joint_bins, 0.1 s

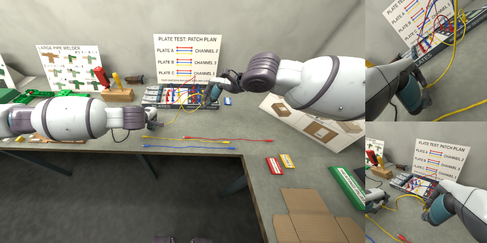R joints 110 58 -84 126 62 -57 76, 645 -83 969, -11 40 -91, 99 13 -6, 0, tips 21 46 153, 25 71 155, 9 55 79. L joints 106 57 -103 127 27 -71 86, 639 185 799, 7 4 -100, -100 -1 -7, 0, tips 27 -44 133, 27 -68 135, 9 -56 79. Torso joints 407. Base. Camera 222 3 1353, 63 3 -78, 4 -100 0

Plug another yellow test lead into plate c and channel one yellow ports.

128 129 129 128 130 131 126 0 128 128 128 128 128 128 128 128 128 128 128 127 128 127 129 129 0 128 128 128 128 128 128 128 128 128 127 128 128 128
